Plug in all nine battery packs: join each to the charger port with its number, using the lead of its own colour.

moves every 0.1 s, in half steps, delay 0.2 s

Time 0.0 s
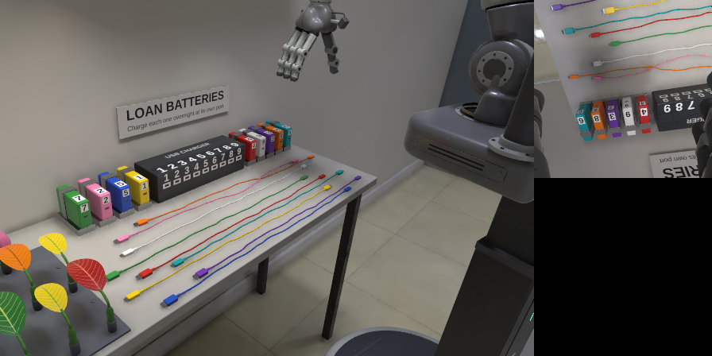C528 R536563546500600500420500440152t500408676i530590678m500590678r470590678e600447487

hold
Ri500503499r500503499
Ri500513494r500513494
Ri500520490r500520490
Ri500527483r500527483
Ri500521485r500521485
Ri500513489r500513489
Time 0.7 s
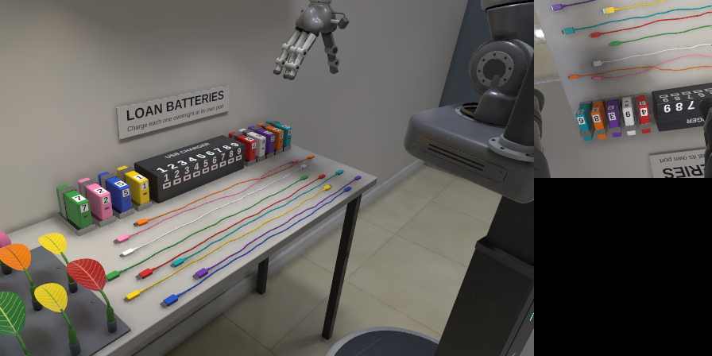C528 R536563546500600500420500439152t500408676i530606671m500590678r470606671e600447487

Ri500507494r500507494
hold
Rt500501500m500499500
R504502502t500509500m500491500
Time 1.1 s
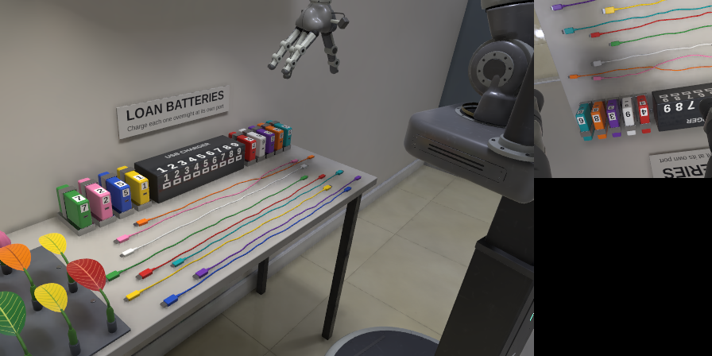C528 R536563546500600500420500439152t500407676i530625657m500590678r470625657e600447487

R512508506t500512500m500488500
R512508508t500511499m500489499
R506504504t500509499m500490499
Rt500507500m500489500
Rt500507500m500488500
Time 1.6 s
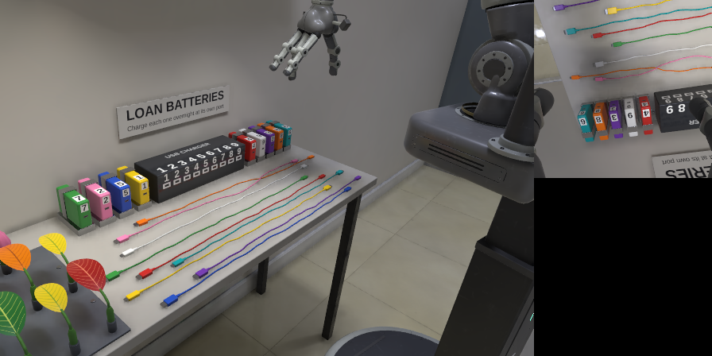C528 R538565547500600500420500439133t500420676i530625657m500576678r470625657e600447488

Rt500507500m500488500
Rt500507500m500488500
Rt500508500m500488500
Rt500508499m500488500
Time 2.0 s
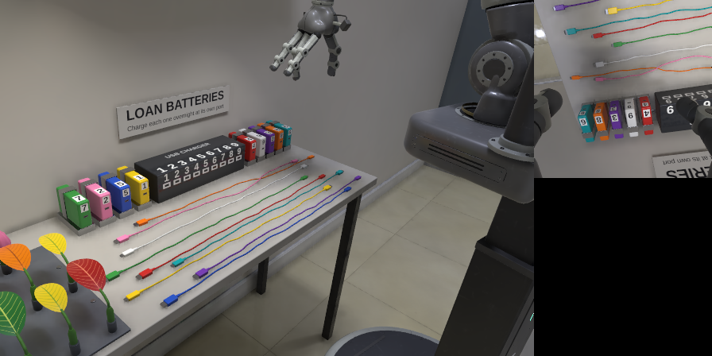C528 R538565547500600500420500439110t500428676i530625657m500562678r470625657e600447488

R500504498498502502500t500509500m500488497
R498506498498506504500t500509500m500488491
R498508498498508504500t500510500m500487485
R496508496496508504500t500510500m500488486
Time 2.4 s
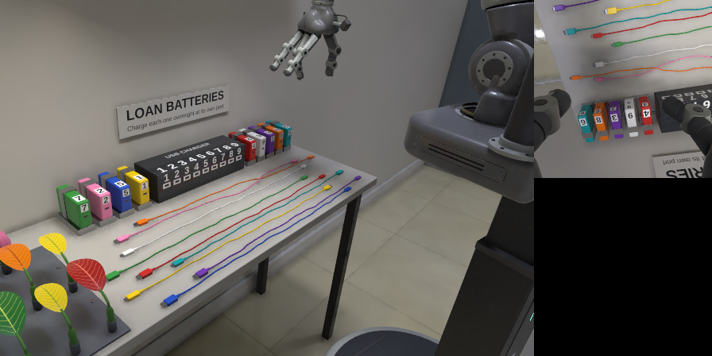C528 R538565547499600499420499441086t500437676i530625657m500546676r470625657e601447488

R496510496494508506500t500510500m500489491
R494510496494512508500t500510495m500490496
R494512496494514508500t500512489m500494499
R494514496494516508500t500512485m500495500
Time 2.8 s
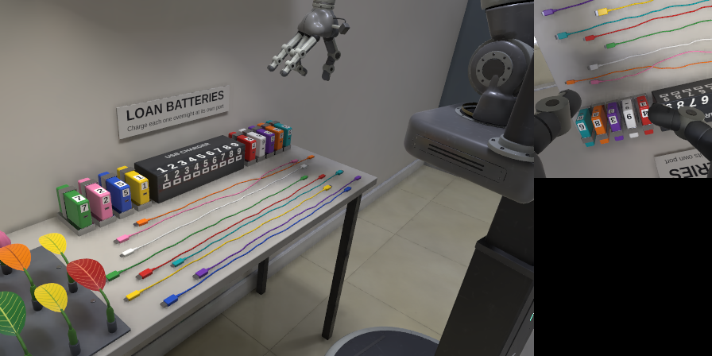C528 R537567546495600496416494446059t500448676i530625657m500530661r470625657e601448489

R494516496494518510500t500513486m500495500
R492516496494518510500t500510491
R492514496492520512500t500507496
R492516498490524512500t500505500
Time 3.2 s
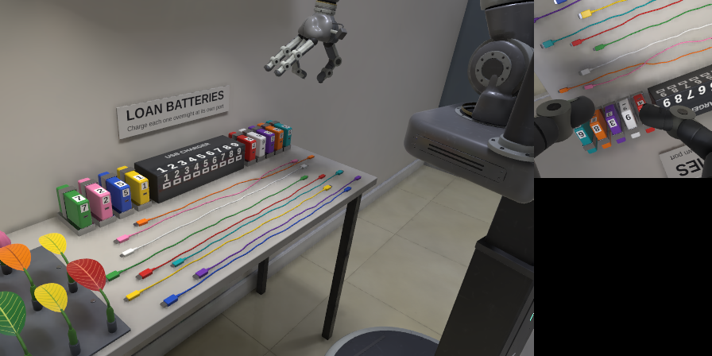C528 R535571545488599493410486458035t500465660i530625657m500523660r470625657e601448491

R492518502490526512500t500505501
R492518504492528512500t500503501m500499500
R494516506492532512500t500506498i500496503m500493497r500496503
R494516506490534512500t500504500i500500501m500499500r500500501
